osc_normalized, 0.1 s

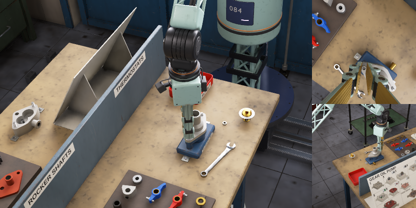R 930 113 107, 0 0 -100, -87 -50 0, 12. Camera 1946 618 1296, -63 -38 -68, -44 89 -9

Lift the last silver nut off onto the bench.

[0.027, -0.020, 0.027, 0.000, -0.001, -0.055, 0.92]
